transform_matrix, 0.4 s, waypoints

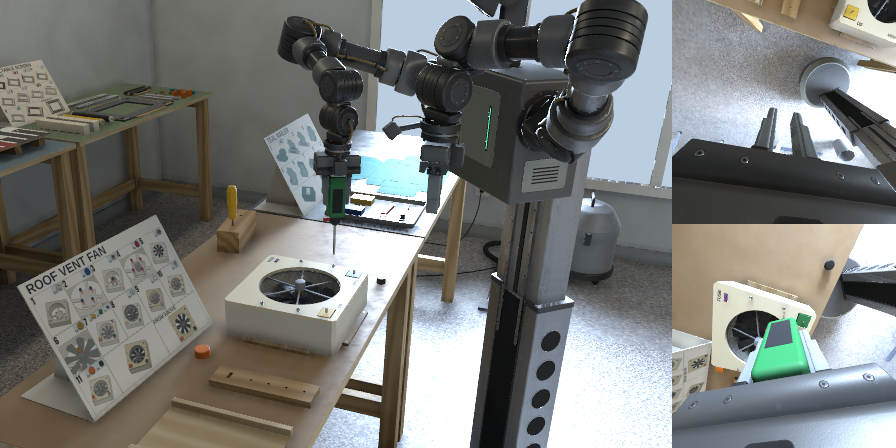R 384 -184 285, 0 0 -100, -98 18 0, 42. L 404 316 454, 0 0 -100, -61 -79 0, 20. Base. Camera 1016 1317 878, -36 -85 -38, -93 38 3
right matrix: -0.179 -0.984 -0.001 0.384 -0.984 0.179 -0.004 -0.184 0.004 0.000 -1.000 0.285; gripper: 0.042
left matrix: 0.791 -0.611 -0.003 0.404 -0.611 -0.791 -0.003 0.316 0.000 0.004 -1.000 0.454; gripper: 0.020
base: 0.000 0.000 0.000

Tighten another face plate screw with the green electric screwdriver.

right matrix: -0.174 -0.985 -0.001 0.384 -0.985 0.174 -0.005 -0.185 0.005 0.000 -1.000 0.275; gripper: 0.032
left matrix: 0.791 -0.611 -0.001 0.404 -0.611 -0.791 -0.003 0.316 0.001 0.003 -1.000 0.454
